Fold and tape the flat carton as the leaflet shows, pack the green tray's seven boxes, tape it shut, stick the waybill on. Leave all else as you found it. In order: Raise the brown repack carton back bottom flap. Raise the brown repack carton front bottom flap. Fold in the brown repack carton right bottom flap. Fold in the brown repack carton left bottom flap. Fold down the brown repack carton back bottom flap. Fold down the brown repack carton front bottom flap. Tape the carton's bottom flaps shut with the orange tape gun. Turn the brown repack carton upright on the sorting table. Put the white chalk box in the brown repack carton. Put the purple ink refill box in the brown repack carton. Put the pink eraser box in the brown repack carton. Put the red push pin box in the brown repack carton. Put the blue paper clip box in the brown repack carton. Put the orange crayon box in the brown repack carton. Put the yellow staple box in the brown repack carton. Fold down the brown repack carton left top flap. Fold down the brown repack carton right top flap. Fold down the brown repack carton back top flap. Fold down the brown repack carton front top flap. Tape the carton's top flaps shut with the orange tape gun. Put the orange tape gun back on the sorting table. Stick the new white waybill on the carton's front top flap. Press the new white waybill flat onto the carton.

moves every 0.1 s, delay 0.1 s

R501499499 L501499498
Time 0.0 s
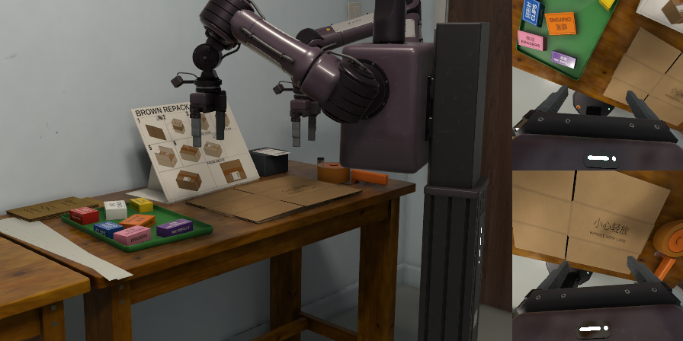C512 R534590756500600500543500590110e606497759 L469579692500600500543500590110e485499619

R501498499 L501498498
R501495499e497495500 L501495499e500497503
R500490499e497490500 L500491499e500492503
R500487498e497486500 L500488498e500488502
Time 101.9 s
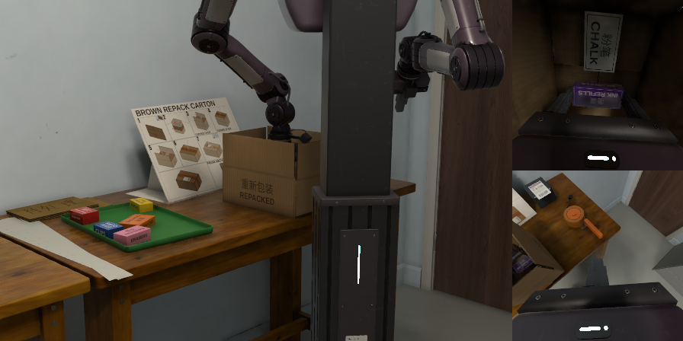C512 R599563737496579562599494513000e613525613 L517623741500600499433500426086e472509701

L500512499
L500505499
L499501499
hold
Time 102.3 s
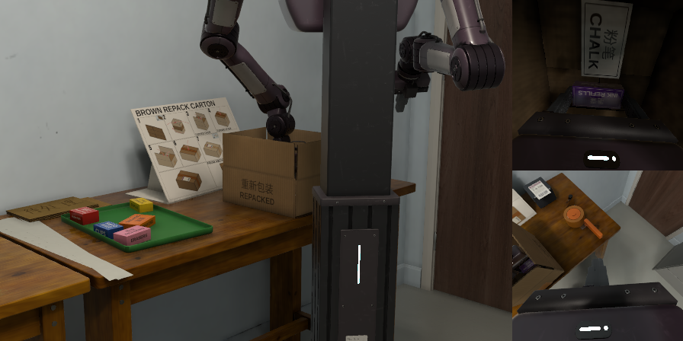C512 R599563737496579562599494513000e613525613 L517629741500600500433500426086e476512701

hold
L499500499500500500516
hold
hold
hold
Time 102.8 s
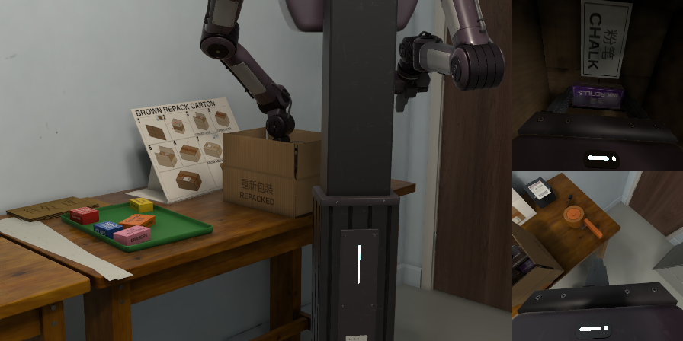C512 R599563737496579562599494513000e613525613 L517629741500600500433500426095e476512700

hold
hold
L500496499
L500491499
L500481499
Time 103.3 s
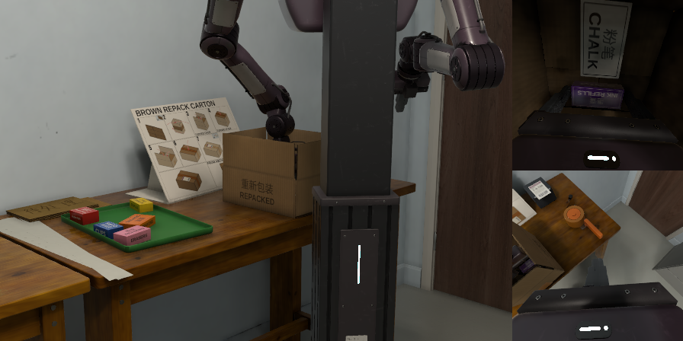C512 R599563737496579562599494513000e613525613 L517629741500600500433500426102e476512700

L500470499
L499460499
L500452499
L502446498499496498500e476478504
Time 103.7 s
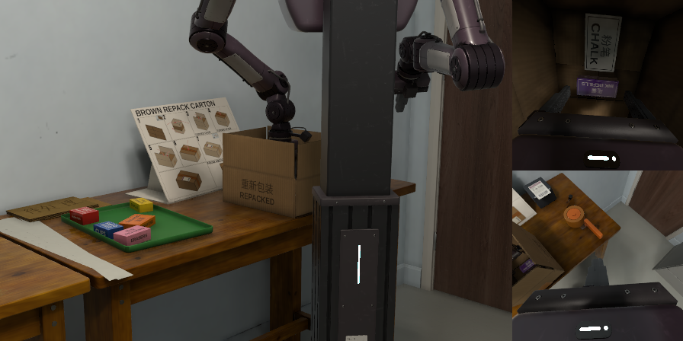C512 R599563737496579562599494513000e613525613 L517614741500600500433500426102e465505702

L505443495497491493500
L506443490494484487500
L506442485492476482500
L501444479491473479500
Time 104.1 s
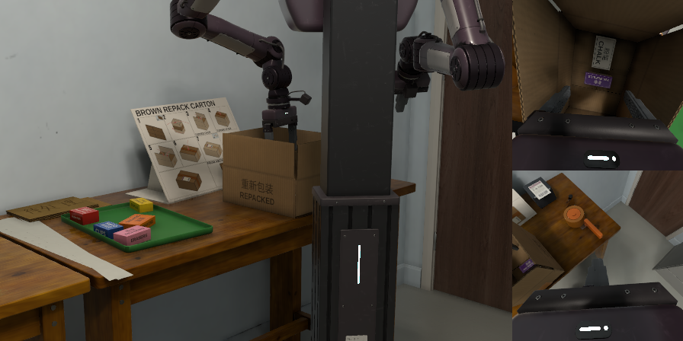C512 R599563737496579562599494513000e613525613 L519592740511599497444504417102e454499700

L492448472491474480500
L480456466491477483500
L470468462492481486500
L461481459493483488500
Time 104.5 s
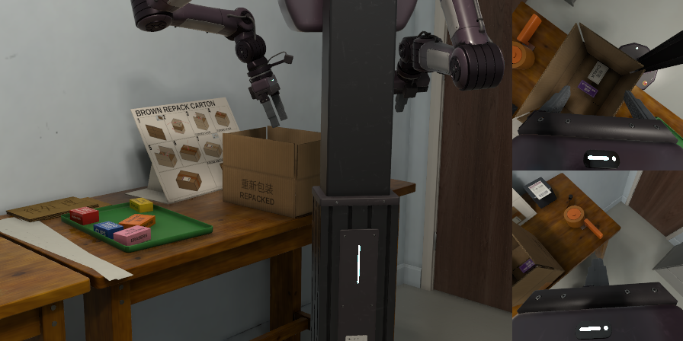C512 R599563737496579562599494513000e613525613 L514569728540592495481503402102e433493683

L456493458495485490500
L453502458496486492500
L453508459497487494500
L453513460497487495500
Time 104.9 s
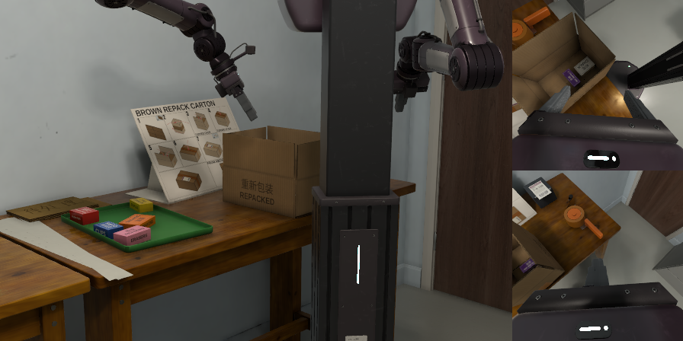C512 R599563737496579562599494513000e613525613 L495565711554584500505496400102e418478655

L453517461497486496500
L454519462498485497500
L455522462498485499500
L455525461497484501500e503484488
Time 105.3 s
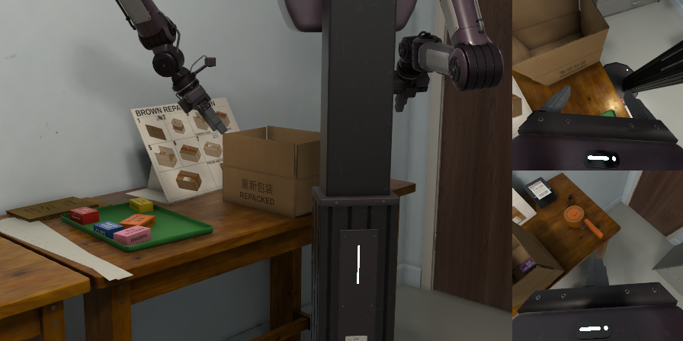C512 R599563737496579562599494513000e613525614 L474572694558581508526491404102e416459640

L456527461496484503500
L457529461496483505500
L458532460494483508500
L459535459492483512500
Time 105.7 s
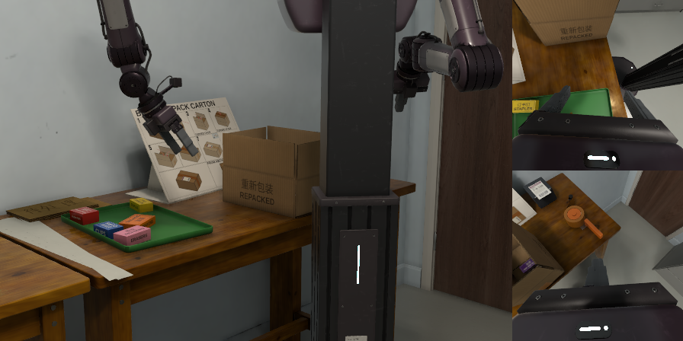C512 R599563737496579562599494513000e613526614 L454585677552584518549488414102e417454636

L460538459490483516500
L462538459488484520500
L466537460486485523500
L473531466486488521500
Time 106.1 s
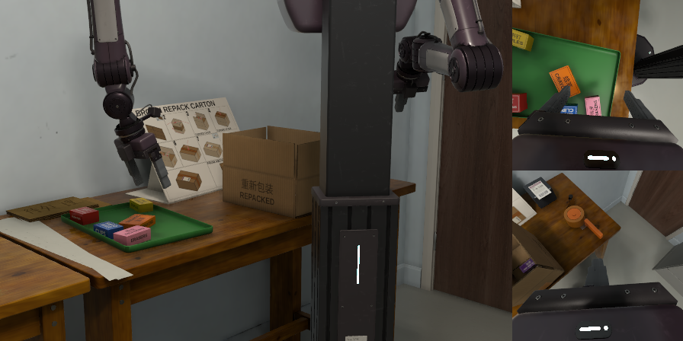C512 R599563737496579562599494513000e613526614 L435601659527595514572490431102e416460638

L482522476489492516500
L490512486493495511500
L497504495
hold
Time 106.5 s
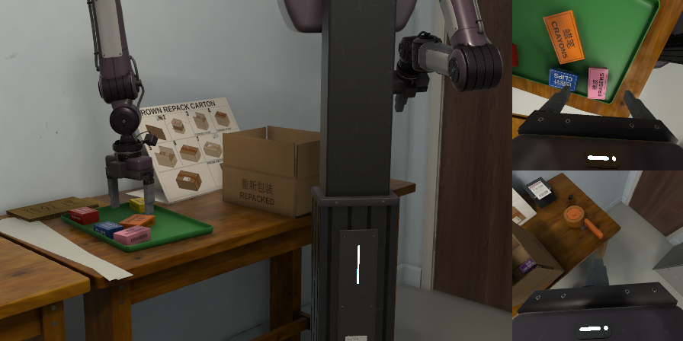C512 R599563737496579562599494513000e613526614 L426612648501600501582500443102e416467640

hold
hold
hold
L501500500
hold
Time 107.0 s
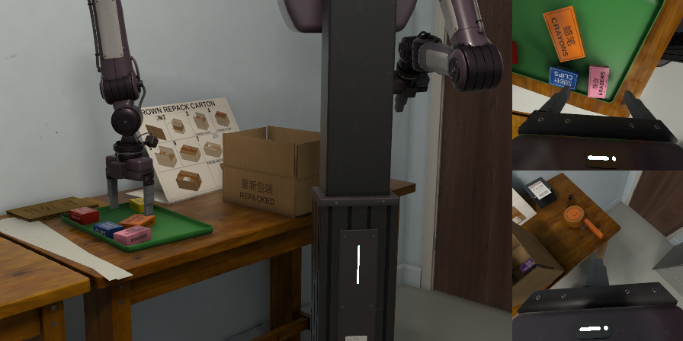C512 R599563737496579562599494513000e613526614 L425612648500600500582500443102e416467640

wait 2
L501500499500500500460
L501500499500500500460
L502499499500500500460
L502499499500500500464
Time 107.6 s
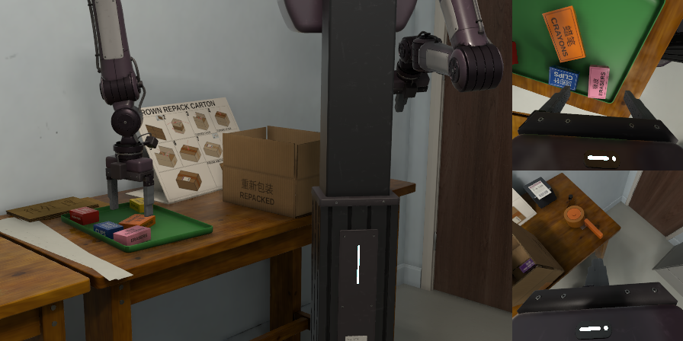C512 R599563737496579562599494513000e613526614 L425612648500600500582500443096e416468640

hold
hold
hold
hold
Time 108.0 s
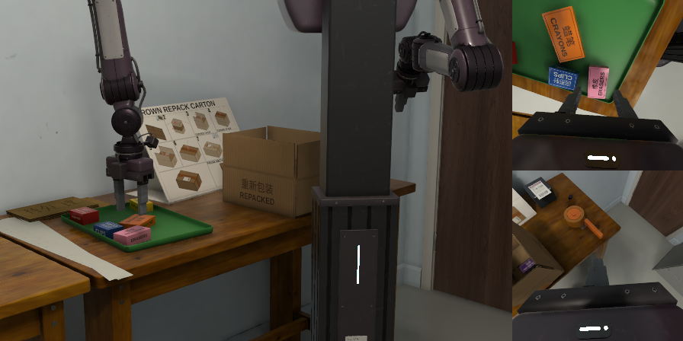C512 R599563737496579562599494513000e613526614 L426612648500600500582500443060e416468640

L501502500
L501508499
L501516499
L501522498
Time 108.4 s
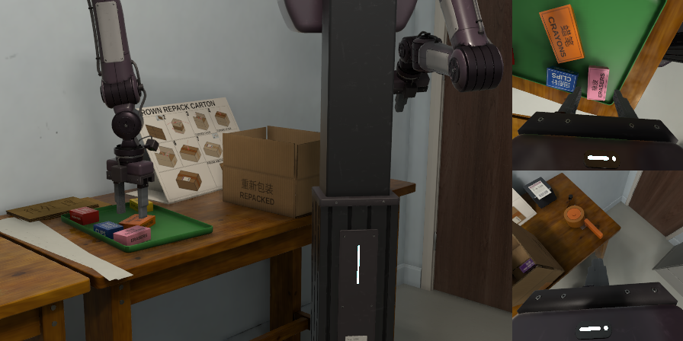C512 R599563737496579562599494513000e613526614 L426615648500600500582500443060e416470641

L501525498500501500500
L501523499
L501518499
L501512499
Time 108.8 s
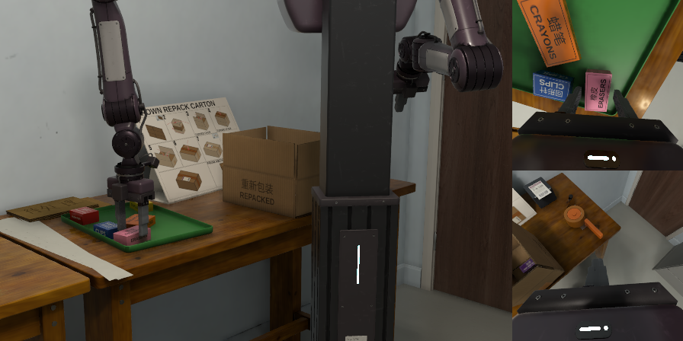C512 R599563737496579562599494513000e613526614 L426626648501600500582499442060e418480643

L501506499
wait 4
L500499499
hold
hold
hold
